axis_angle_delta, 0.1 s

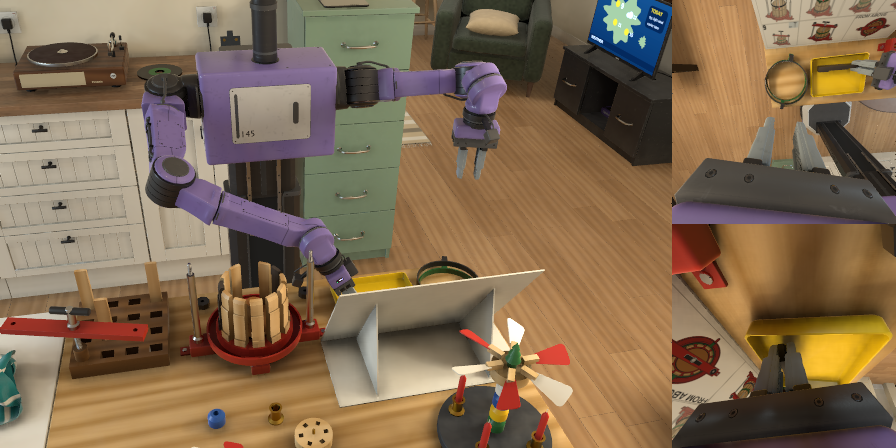R 474 144 28, 19 48 -86, -98 1 -21, 11. L 418 409 333, 0 -1 -100, -28 -96 1, 28. Base. Camera 1557 -207 1019, -80 22 -56, 24 97 3

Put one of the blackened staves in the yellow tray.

right position: 0.0 0.0 -0.1; rotation: -0.88 0.17 0.44 1.1; gripper: 2.2
left position: 0.0 0.0 0.0
